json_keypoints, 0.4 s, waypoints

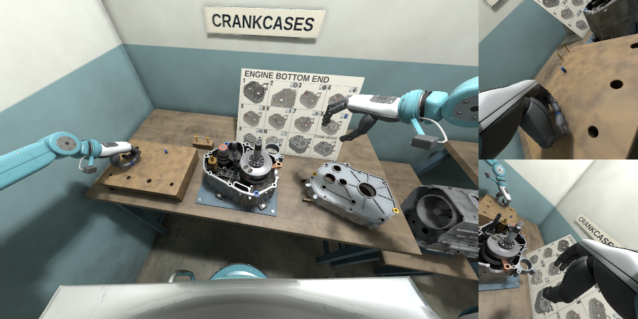R 473 -277 301, 22 19 -96, 74 60 29, 48, tips 15 15 125, 21 78 125, 4 78 126. L 530 418 82, 0 0 -100, -85 53 0, 0, tips 18 -35 105, 19 -56 108, 6 -43 71. Base. Camera 141 -2 601, 61 -1 -79, -2 -100 0
{"right": {"points": [445.9, -299.6, 415.8, 447.4, -297.4, 291.1, 497.8, -256.6, 310.8], "thumb": [14.8, 15.4, 124.5], "index": [20.9, 78.0, 125.4], "middle": [4.1, 78.4, 125.5]}, "left": {"points": [529.2, 418.6, 201.8, 521.2, 423.6, 81.7, 538.1, 412.9, 81.8], "thumb": [18.0, -34.7, 105.5], "index": [19.0, -55.5, 107.6], "middle": [6.3, -43.4, 71.1]}, "base": [0.0, 0.0, 0.000]}

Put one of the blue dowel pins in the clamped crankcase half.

{"right": {"points": [445.9, -299.6, 415.8, 447.4, -297.4, 291.1, 497.7, -256.7, 310.9], "thumb": [14.9, 15.2, 124.5], "index": [20.9, 78.2, 125.9], "middle": [4.2, 78.5, 125.7]}, "left": {"points": [532.4, 401.8, 235.0, 524.4, 406.8, 114.9, 541.3, 396.1, 115.0], "thumb": [18.0, -38.7, 104.6], "index": [19.0, -50.9, 106.2], "middle": [6.4, -43.5, 66.2]}, "base": [0.0, 0.1, 0.000]}
